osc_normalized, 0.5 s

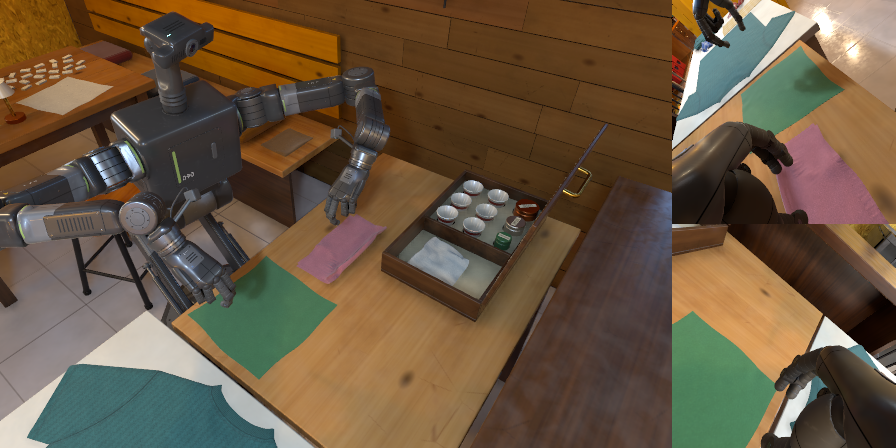R 504 -216 165, -2 5 -100, 97 24 -1, 44, tips 15 17 124, 24 76 126, 6 76 125, -10 40 66, -22 39 59. L 471 187 117, -1 1 -100, -11 99 1, 46, tips 15 -16 124, 24 -77 125, 6 -77 125, -10 -40 66, -21 -39 59. Base. Camera 1130 -452 899, -54 51 -67, 70 72 -2

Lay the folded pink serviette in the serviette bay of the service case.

[0.000, 0.000, 0.000, 0.000, 0.000, 0.000, 0.09, 0.000, 0.000, 0.000, 0.000, 0.000, 0.000, 0.000, 0.000, 0.000, 0.000, 0.000, 0.000, 0.000, 0.000, 0.000, 0.034, -0.035, -0.399, -0.008, -0.011, 0.028, 0.04, 0.000, 0.000, 0.000, 0.000, 0.000, 0.000, 0.000, 0.000, 0.000, 0.000, 0.000, 0.000, 0.000, 0.000, 0.000, 0.000, 0.000, 0.000]
